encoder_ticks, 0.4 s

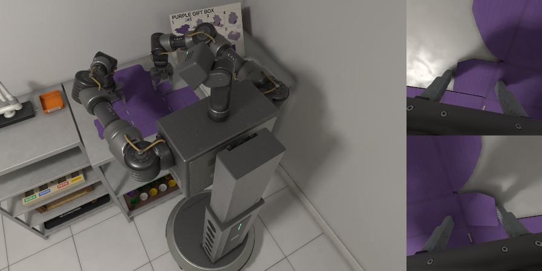R joints 98 -2 -123 56 -63 25 -23, 635 -74 34, 1 3 -100, -8 -100 -3, 80. L joints 94 10 -120 55 -66 21 -46, 656 193 14, 0 -2 -100, -7 -100 2, 80. Torso joints 720. Base. Camera -370 346 1091, 47 -33 -82, -54 -84 3
3157,2026,648,2689,1328,2332,1785,80,3119,2160,679,2669,1294,2286,1527,80,720,0,0,2048

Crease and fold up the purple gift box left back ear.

3162,2122,763,2768,1409,2331,1797,65,3109,2145,668,2646,1296,2293,1520,81,719,0,0,2048
